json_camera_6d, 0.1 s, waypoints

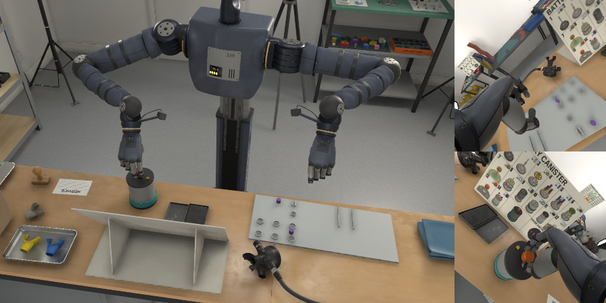R -301 67 1376, -2 75 66, 6 66 -75, 20, tips 15 27 124, 24 62 125, 7 63 125, -9 40 61, -21 40 56. L 262 78 1253, -3 75 66, 27 -63 72, 15, tips 17 -26 107, 17 -68 108, 6 -43 74, -10 -41 66, -22 -39 60. Base. Camera 1112, 3 -75 -66
{"right": {"position": [-0.301, 0.067, 1.376], "rotation": [0.998, -0.024, 0.061, 0.062, 0.662, -0.747], "gripper": 0.020, "thumb": [0.015, 0.027, 0.124], "index": [0.024, 0.062, 0.125], "middle": [0.007, 0.063, 0.125], "ring": [-0.009, 0.040, 0.061], "little": [-0.021, 0.040, 0.056]}, "left": {"position": [0.262, 0.078, 1.253], "rotation": [-0.963, -0.199, 0.184, 0.270, -0.634, 0.725], "gripper": 0.015, "thumb": [0.017, -0.026, 0.107], "index": [0.017, -0.068, 0.108], "middle": [0.006, -0.043, 0.074], "ring": [-0.010, -0.041, 0.066], "little": [-0.022, -0.039, 0.060]}, "base": [0.000, 0.000, 0.000]}

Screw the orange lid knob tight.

{"right": {"position": [-0.301, 0.066, 1.376], "rotation": [0.857, 0.358, -0.371, -0.515, 0.558, -0.651], "gripper": 0.006, "thumb": [0.016, 0.037, 0.121], "index": [0.022, 0.057, 0.123], "middle": [0.006, 0.056, 0.123], "ring": [-0.010, 0.040, 0.058], "little": [-0.021, 0.040, 0.053]}, "left": {"position": [0.262, 0.077, 1.253], "rotation": [-0.963, -0.199, 0.184, 0.270, -0.633, 0.725], "gripper": 0.014, "thumb": [0.017, -0.026, 0.107], "index": [0.017, -0.068, 0.109], "middle": [0.006, -0.043, 0.074], "ring": [-0.010, -0.041, 0.066], "little": [-0.021, -0.039, 0.059]}, "base": [0.000, 0.000, 0.000]}
